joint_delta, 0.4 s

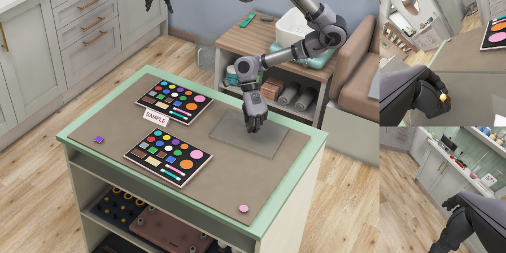R joints 10 9 89 9 -62 0, 544 -327 104, 0 0 -100, 100 0 0, 96, tips 15 -12 123, 26 105 124, 5 106 125, -16 106 122, -40 102 103. L joints -54 -2 116 -34 -83 129, 10 365 44, 0 0 -100, 50 -86 0, 15, tips 15 -30 124, 22 -61 125, 5 -60 126, -11 -40 66, -27 -37 59. Torso joints 586. Base. Camera -82 1749 1222, 17 -74 -65, -97 -23 0

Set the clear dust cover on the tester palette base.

R500500500500500500500 L494500519501490493485t502479493i499509497m500510495r500499497l500500498 B500500500
